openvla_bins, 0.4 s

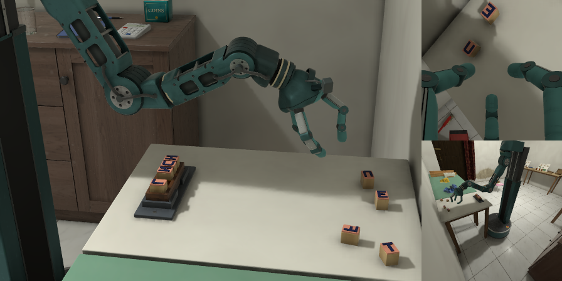R 231 6 1237, 46 87 19, -89 46 9, 51, tips 0 -34 152, 29 16 152, -29 17 152. Base. Camera 642, -3 -90 -43

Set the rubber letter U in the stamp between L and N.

172 144 132 164 146 93 87 128 128 128 128 128 128 128 128 128 128 128 128
